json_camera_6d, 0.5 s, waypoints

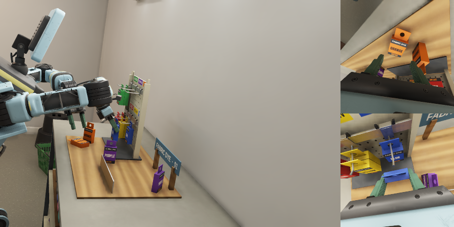R -270 71 1625, 39 84 37, 35 24 -91, 55. L -472 66 1704, 26 97 -5, 44 -7 90, 72. Base. Camera 1420, 17 -97 -19
{"right": {"position": [-0.270, 0.071, 1.625], "rotation": [0.853, -0.481, 0.201, 0.349, 0.241, -0.906], "gripper": 0.055}, "left": {"position": [-0.472, 0.066, 1.704], "rotation": [-0.862, 0.253, 0.440, 0.438, -0.066, 0.897], "gripper": 0.072}, "base": [0.000, 0.000, 0.000]}

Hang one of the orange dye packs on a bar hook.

{"right": {"position": [-0.270, 0.071, 1.625], "rotation": [0.853, -0.482, 0.201, 0.349, 0.241, -0.906], "gripper": 0.052}, "left": {"position": [-0.475, 0.080, 1.703], "rotation": [-0.822, 0.243, 0.516, 0.513, -0.080, 0.855], "gripper": 0.072}, "base": [0.000, 0.000, 0.000]}
